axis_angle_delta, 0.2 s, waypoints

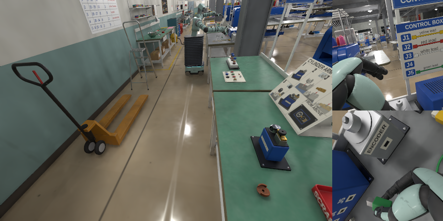R 614 -284 90, 34 93 -15, 42 -30 -86, 3, tips 12 28 104, 13 50 105, 5 37 53. L 529 253 323, 36 -60 -71, -93 -15 -34, 81, tips 13 10 103, 18 -89 104, 3 -90 105. Base. Camera 170 -3488 600, -24 77 -59, 97 21 -11

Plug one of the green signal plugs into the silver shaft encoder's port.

right position: 0.5 -2.2 -0.3; rotation: 0.57 0.57 -0.60 12.2; gripper: 0.0; thumb: 0.2 1.8 -0.7; index: 0.3 -1.7 -0.7; middle: 0.0 0.0 0.0
left position: 0.0 0.0 0.0
base: 0.0 0.0 0.0
